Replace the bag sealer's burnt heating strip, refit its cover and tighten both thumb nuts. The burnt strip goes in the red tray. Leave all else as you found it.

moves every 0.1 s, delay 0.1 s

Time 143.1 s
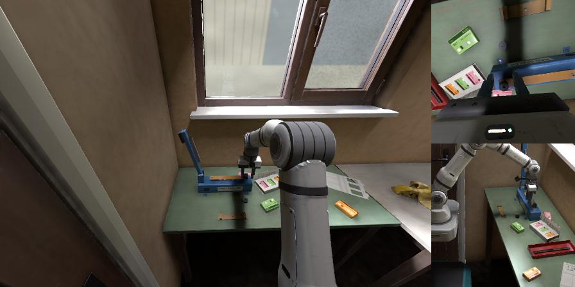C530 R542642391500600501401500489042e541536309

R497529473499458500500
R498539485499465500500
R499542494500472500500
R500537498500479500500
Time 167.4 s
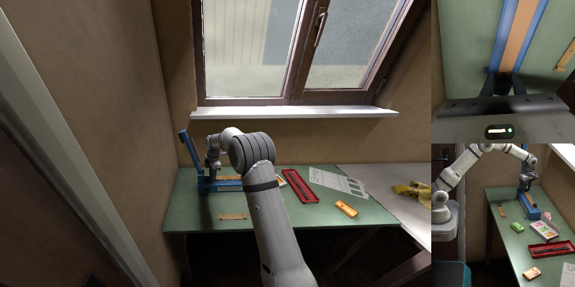C530 R494650406496600500556502417036e521551325

R500499500502443501500
R500500500502444501500
R500500500502450500500
R500500499502460500500
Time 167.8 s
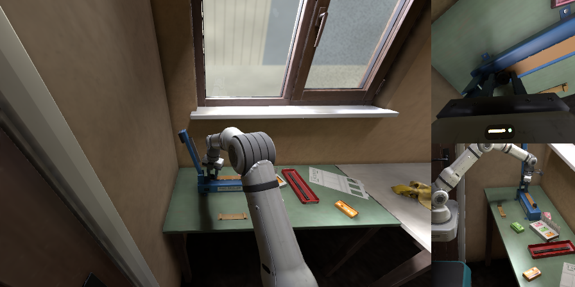C530 R494650406496600500599504489036e521551325

R500499499501476500500
R500500500
hold
hold
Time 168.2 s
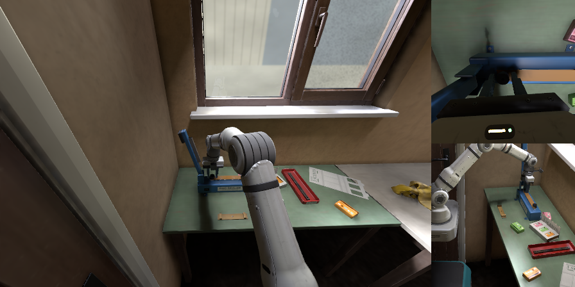C530 R494650406496600500599504510036e521551325

hold
R500500500500500500488
hold
hold
hold
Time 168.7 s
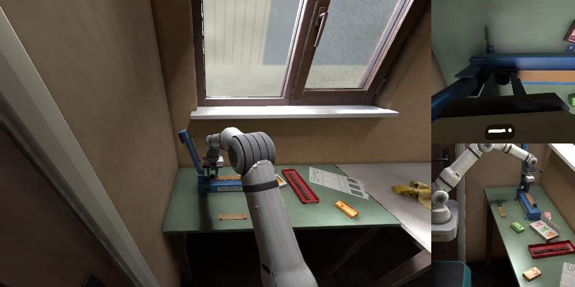C530 R494650406496600500599504510027e521551325

R500499500
hold
R500499500500508500496
R500499500499521500500
R500499500499537500500
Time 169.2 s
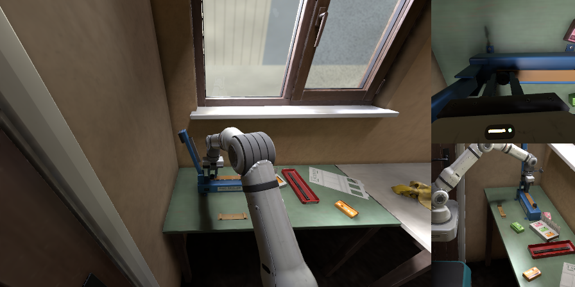C530 R494650406496600500600504503027e521551325

R500499500498548500500
R500499500497555500500
R500499500497557500500
R500499500497557499500
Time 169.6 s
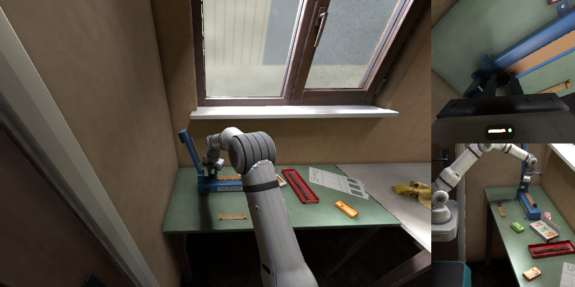C530 R494650406495600500580504440027e521551325

R500499500497557499500
R499499500496557499500
R499499500496557500500
R499499500496557500500
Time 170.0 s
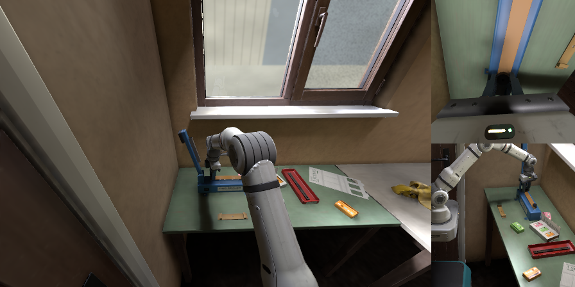C530 R494650406496600501513501401027e521551325

R499499500497558500500
R499499500497558500500
R499499500496557501500
R499499501496557501500
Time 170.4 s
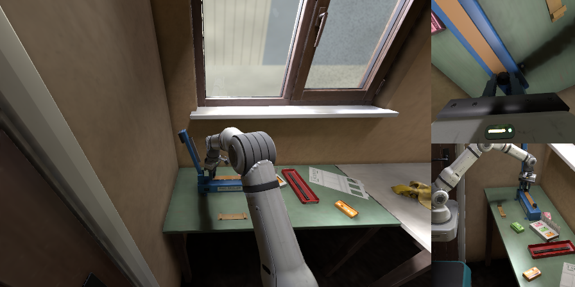C530 R494650406497600502438499421027e520551324

R499499501497557501500
R500499501497558501500
R500499501497558502500
R500499501497558502500
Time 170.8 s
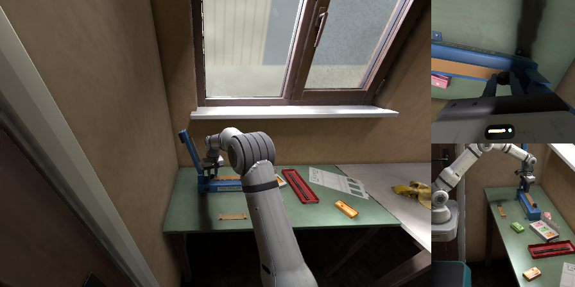C530 R494650406497600500400497499027e520551325

R500499501498557501500
R500499501498553501500
R500499501498546500500
R500499501498532500500
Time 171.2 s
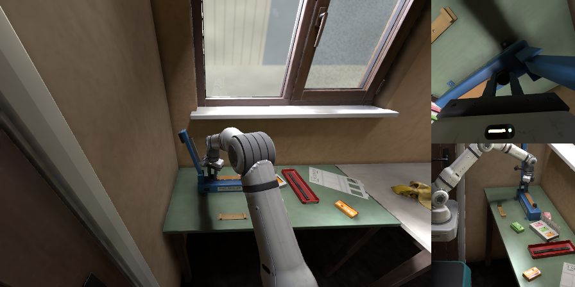C530 R494650406496600500425497566027e521551325

R501499501499516500500
hold
hold
R500500500500500500500
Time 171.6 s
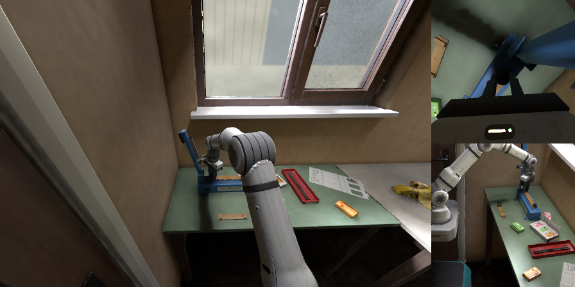C530 R494650406495600501436497576027e521551325

hold
hold
hold
R500500500500500500500
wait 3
R500500500500500500510
R500500500500500500508
hold
hold
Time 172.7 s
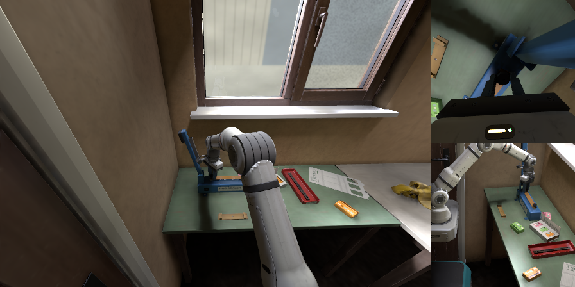C530 R494650406496600501436497577035e521551325

hold
R500499500500490500500
R500499500500476500500
R501499501501462500500
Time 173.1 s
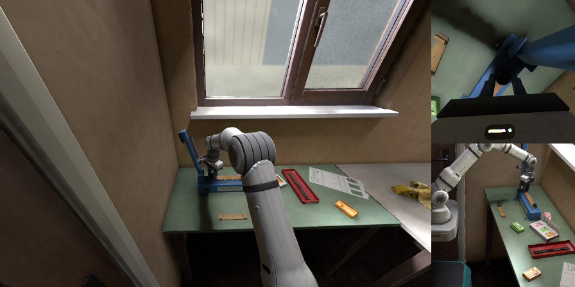C530 R494650406496600500421497561035e521551325

R501500500502451500500
R500500500503445500500
R500499500502443500500
R500499500502443500500
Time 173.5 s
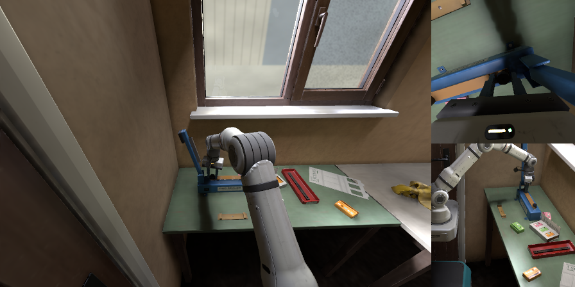C530 R494650406496600500400496500035e521551325

R500500500502443501500
R500500499502443501500
R500500500503443500500
R500500500503443500500
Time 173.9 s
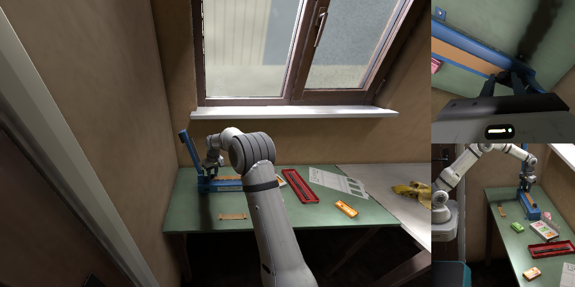C530 R494650406496600500430497429035e521551325

R500499500503443500500
R500499500502443500500
R500500500502443500500
R500500500502448501500
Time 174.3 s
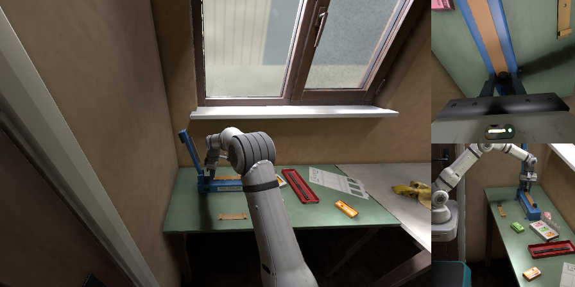C530 R494650406496600500511500401035e521551325

R500500500502456501500
R500499499501470500500
R500500499501485500500
R500500500
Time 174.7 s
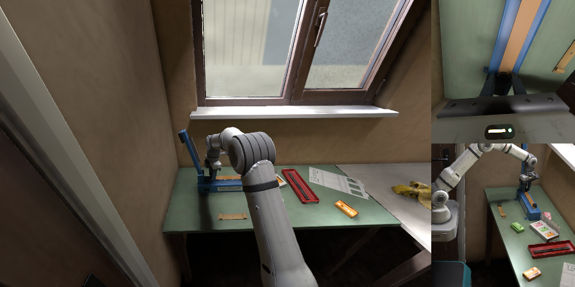C530 R494650406496600500545502411035e521551325

hold
hold
R500500500500500500487
hold
hold
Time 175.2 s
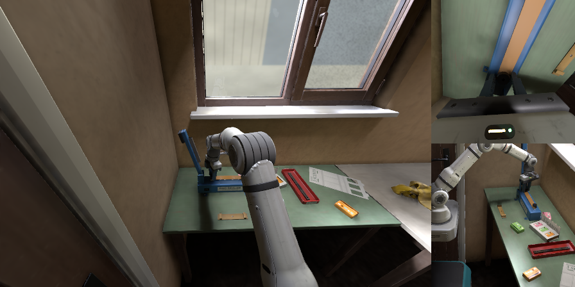C530 R494650406495600500545502411031e521551325

hold
R499500500500504500500
R499500500499516500494
R499500500499531500500
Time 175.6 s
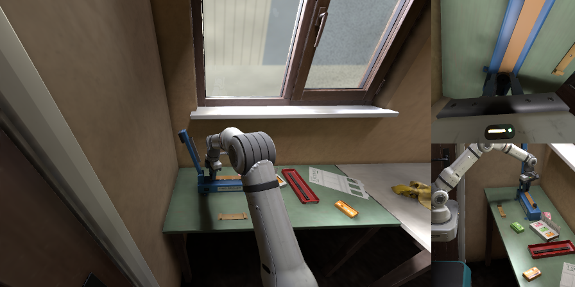C530 R494650406495600500542502409027e521551325

R499500500498544500500
R499500500497553500500
R499500500496557500500
R499500500495558500500
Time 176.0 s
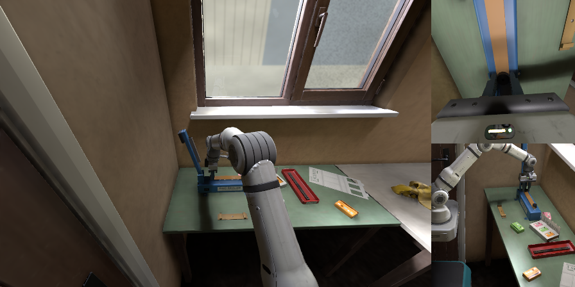C530 R494650406496600502481501402027e521550324

R499499500495558501500
R499499500495558501500
R499499501496558502500
R500499501496558502500
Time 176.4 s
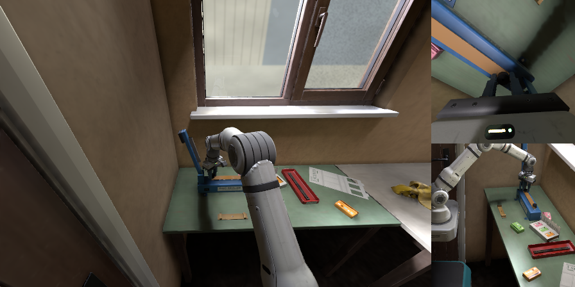C530 R494650406497600502417499445027e520551324

R500500501496558502500
R500500501496558503500
R500500501497558503500
R500500501497555502500
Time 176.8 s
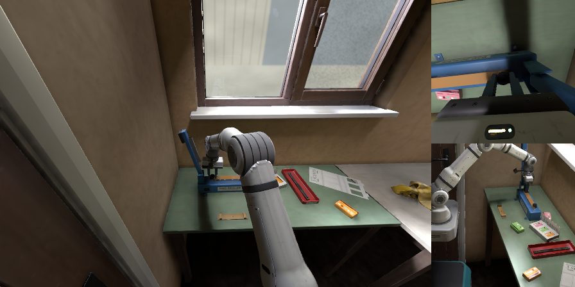C530 R494650406498600501402498519027e520551325

R500500500500489500500
hold
hold
hold
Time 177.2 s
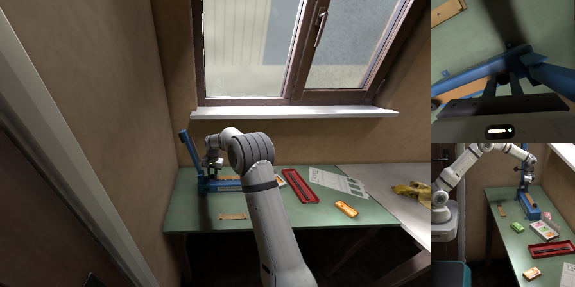C530 R494650405497600499402498521027e520552325

hold
R500500500501499500523
hold
hold
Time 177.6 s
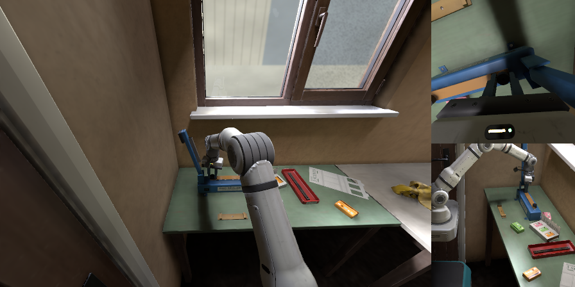C530 R494650406498600500402498519029e520551325

hold
hold
hold
R500498500
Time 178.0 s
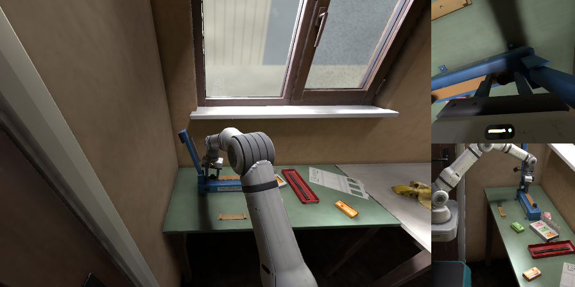C530 R494650406498600500402498519050e520551325

R500493500
R501486499
R503476497500499500500
R509469494500496500500
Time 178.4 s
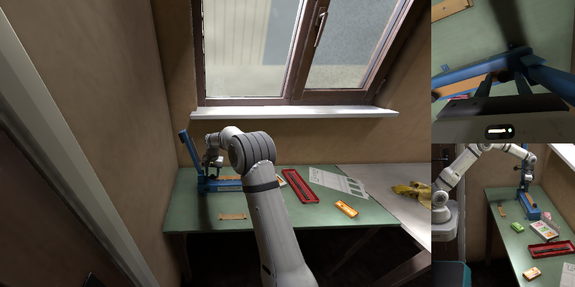C530 R495645405498600500402498518050e521549323

R522469485501489500500
R534474477501482500500
R542478471500478500500
R544481470500478500500
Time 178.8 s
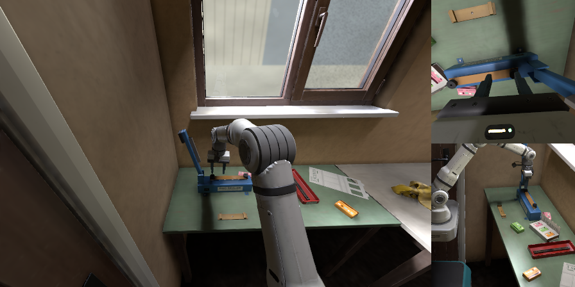C530 R506634397497600501400497497050e528540313

R541484472500480500500
R535486475500482500500
R525491483500487500500
R515495490500492499500
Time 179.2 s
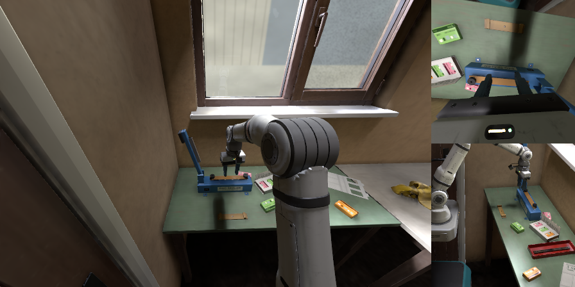C530 R521628387497600501404497471050e534532302

R507497496
hold
hold
hold
